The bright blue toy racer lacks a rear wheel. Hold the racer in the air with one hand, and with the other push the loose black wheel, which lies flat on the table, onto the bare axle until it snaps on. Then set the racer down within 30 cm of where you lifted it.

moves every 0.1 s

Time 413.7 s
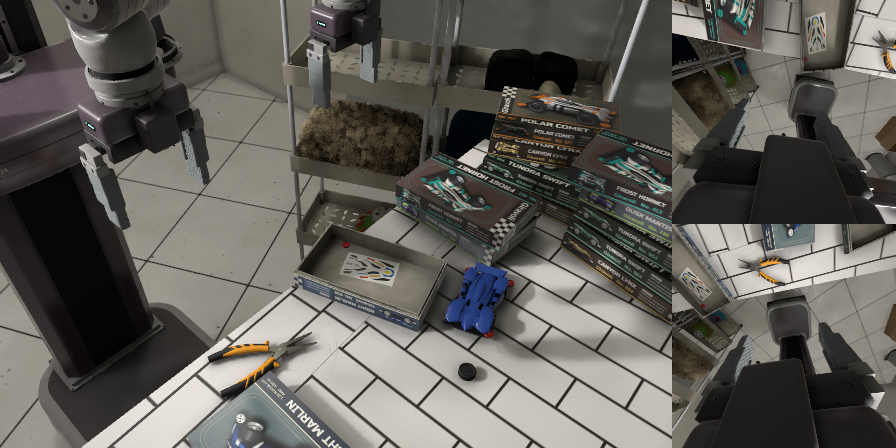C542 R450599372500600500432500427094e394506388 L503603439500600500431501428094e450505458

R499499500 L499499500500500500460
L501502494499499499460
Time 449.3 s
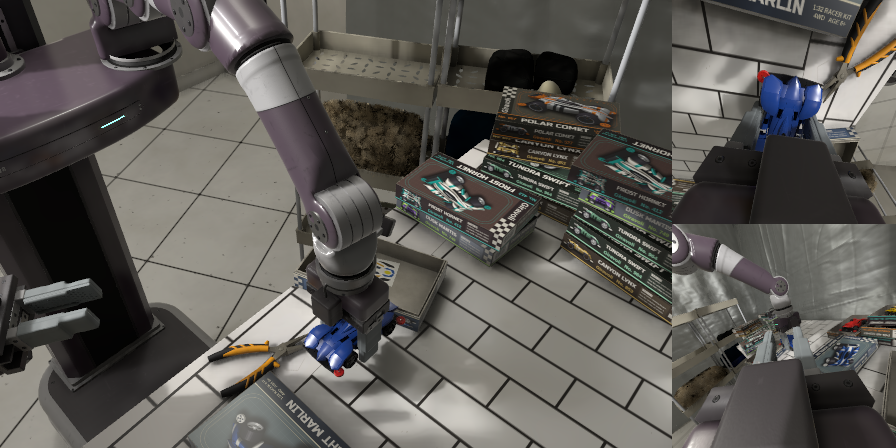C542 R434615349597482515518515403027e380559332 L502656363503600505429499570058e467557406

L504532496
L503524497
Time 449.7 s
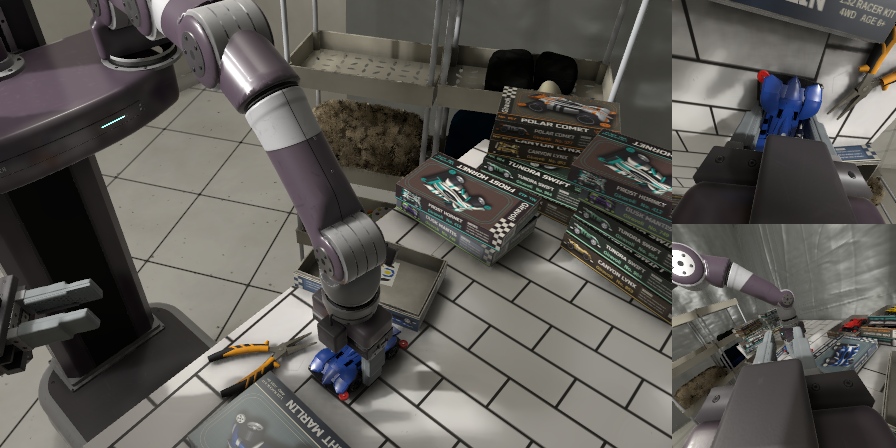C542 R435615349597482515518515403027e380559332 L504665361503600505429499570058e468568405

hold
hold
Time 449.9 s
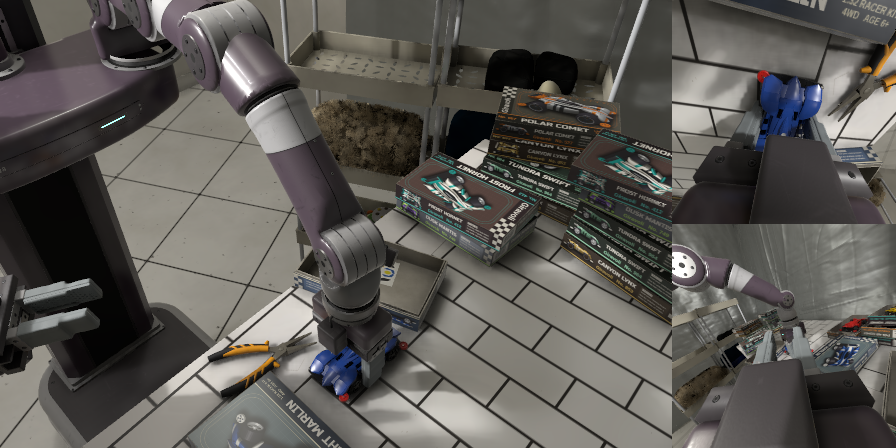C542 R434615349597482515518515403027e380559332 L504666361503600505429499570058e468569405

hold
L499500501
L500501501
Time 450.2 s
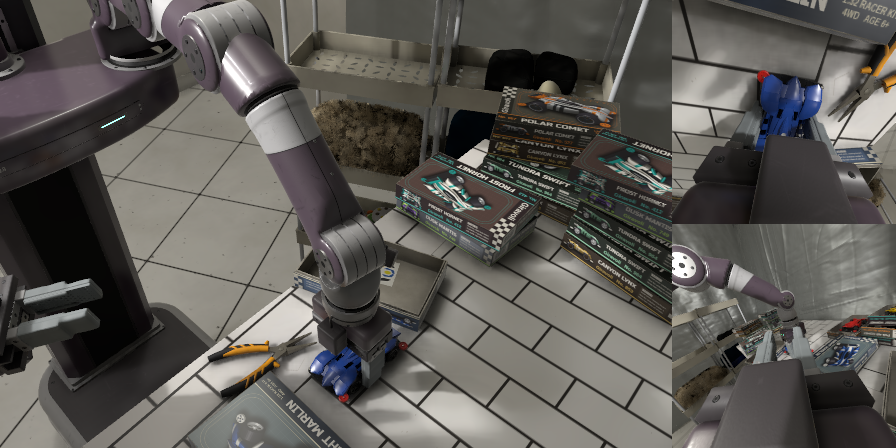C542 R434615349597482515518515403027e380559332 L503666361503600505429499570058e468569405

hold
hold
R500499501
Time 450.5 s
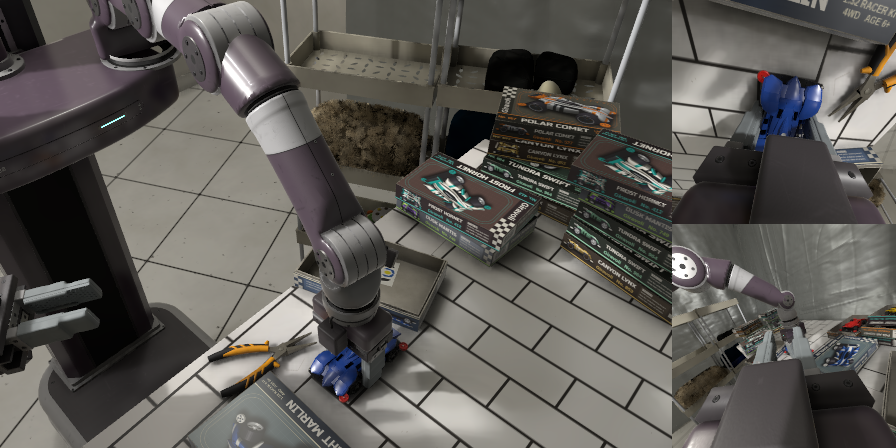C542 R434615349597482515518515403027e380559332 L504666361503600505429499570058e468570405

hold
L499500501500500500517
hold
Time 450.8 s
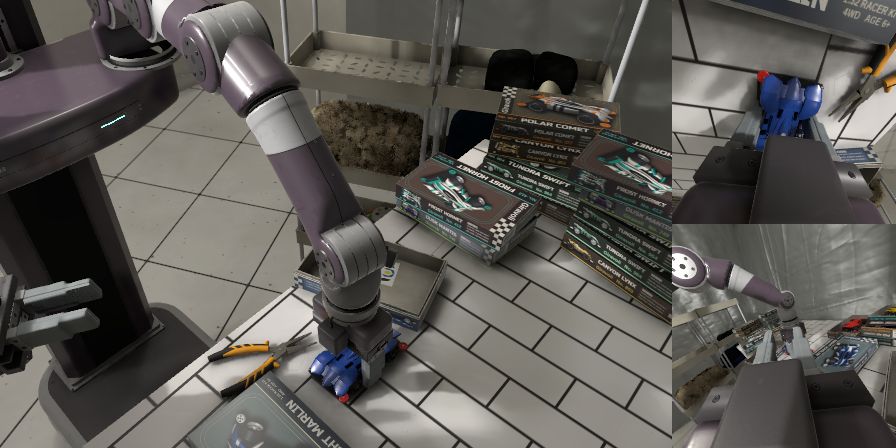C542 R434615349597482515518515403027e380559332 L503666361503600505429499570069e468570405

L500500501
hold
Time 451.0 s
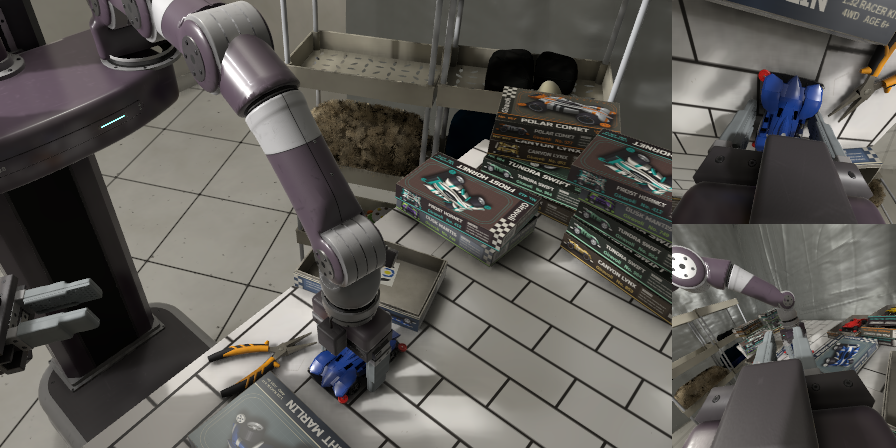C542 R434615349597482515518515403027e380559332 L503666361503600505429499570075e468570405

L500499501
L500493501
